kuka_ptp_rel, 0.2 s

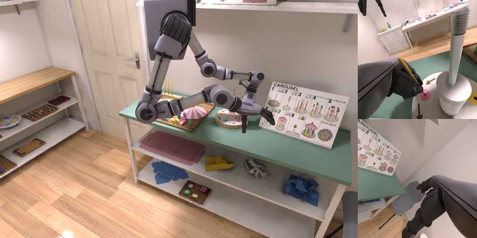R joints -28 9 136 0 -50 -1, 380 -302 307, 36 -12 -92, 93 13 35, 96, tips 15 -12 123, 26 105 124, 5 106 125, -16 106 122, -40 102 103. L joints 24 -3 60 31 -106 -96, 414 169 108, -26 8 -96, 26 97 0, 0, tips 15 -39 124, 21 -53 125, 5 -54 125, -12 -43 55, -28 -40 51. Torso joints 730. Base. Camera 90 -1182 885, -4 85 -52, 100 3 -4

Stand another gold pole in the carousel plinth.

R: PTP_REL {A1 0.01, A2 0.18, A3 -0.01, A4 0.00, A5 0.01, A6 0.16}
L: PTP_REL {A1 0.04, A2 -0.05, A3 -0.06, A4 -0.02, A5 0.04, A6 0.00}
L: GRIP(0.3)
